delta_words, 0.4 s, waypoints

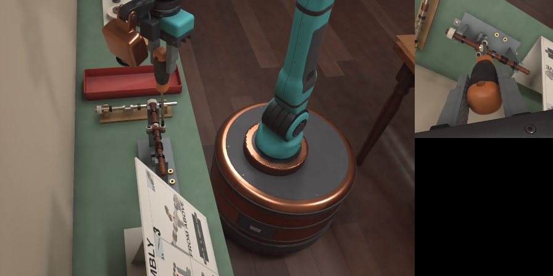R -49 507 638, 0 100 0, 79 0 -61, 31. Camera 1684, 6 75 66, 100 -8 0

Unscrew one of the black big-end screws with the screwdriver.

R left 3 down 1 ccw 58 close 31
